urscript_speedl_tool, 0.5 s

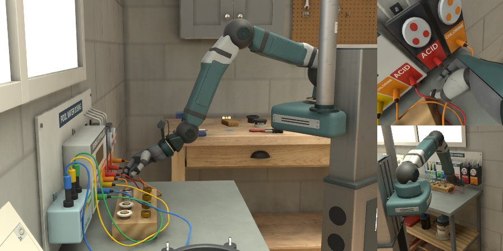R -190 390 1370, -47 48 -74, -69 31 65, 15, tips 15 25 125, 16 67 125, 6 43 74. Base. Camera 463, 0 17 99, 100 0 0

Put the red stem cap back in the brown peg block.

speedl(in_tool([-0.016, 0.053, 0.092, 0.00, 0.15, -0.37]), a=5)
rq_move(209)
set_thumb([0.000, 0.000, 0.000])
set_index([-0.002, 0.004, -0.001])
set_middle([0.000, 0.000, 0.000])
set_base([0.000, 0.000, 0.000])
